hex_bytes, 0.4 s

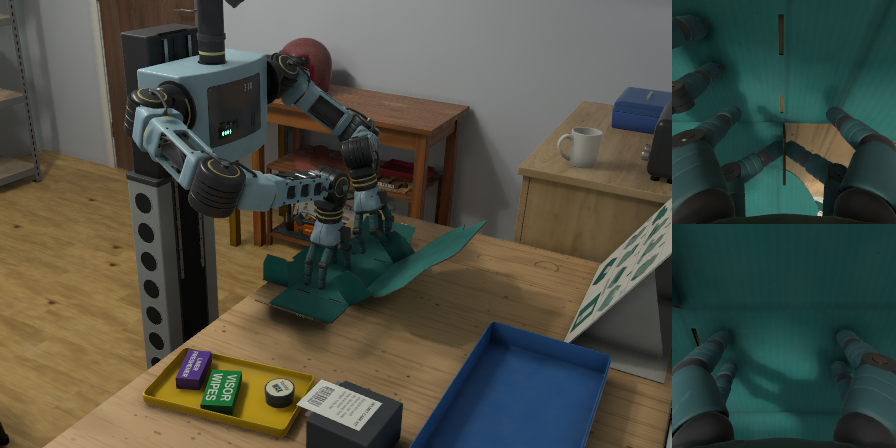R 3 783 1438, 0 100 0, 49 0 87, 104, tips 19 -60 131, 19 60 131, -19 60 131, -19 -60 131. L 124 740 1526, 26 95 -15, 49 0 87, 83, tips 19 50 131, 19 -50 131, -19 -6 124, -19 7 124. Base. Camera 798, 1 42 91, 100 -3 0

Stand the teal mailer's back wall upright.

8078037568008008001958008008008007EE80180080080080080080096A802920802B137FE412800800800800800800800800800800800800800800800
